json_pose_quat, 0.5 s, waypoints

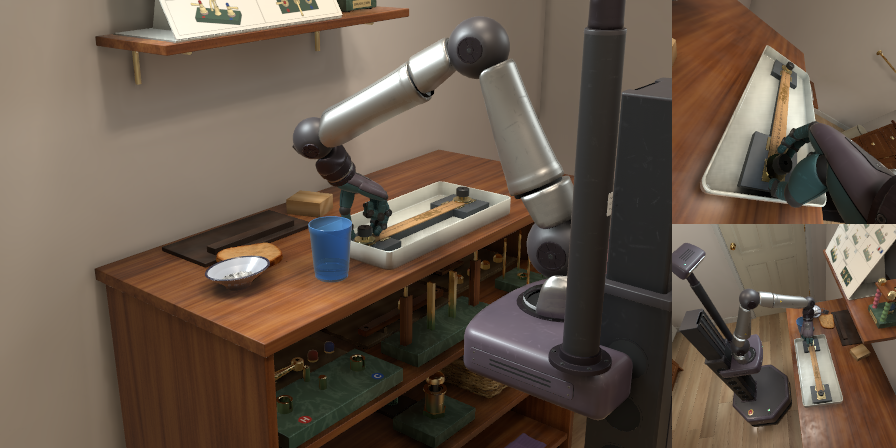R 492 10 49, 0 0 -100, -27 -96 0, 38, tips 16 21 124, 24 74 125, 6 74 126, -10 41 60, -22 41 53. Base. Camera -574 1205 642, 65 -68 -34, -73 -68 -3
{"arm": {"position": [0.492, 0.010, 0.049], "rotation": [0.002, -0.990, 0.138, 0.000], "gripper": 0.038, "thumb": [0.016, 0.021, 0.124], "index": [0.024, 0.074, 0.125], "middle": [0.006, 0.074, 0.126], "ring": [-0.010, 0.041, 0.060], "little": [-0.022, 0.041, 0.053]}, "base": [0.000, 0.000, 0.000]}

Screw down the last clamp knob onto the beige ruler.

{"arm": {"position": [0.490, 0.011, 0.050], "rotation": [0.001, -0.899, -0.439, 0.000], "thumb": [0.015, 0.021, 0.124], "index": [0.024, 0.073, 0.125], "middle": [0.007, 0.074, 0.126], "ring": [-0.010, 0.039, 0.065], "little": [-0.022, 0.039, 0.059]}}
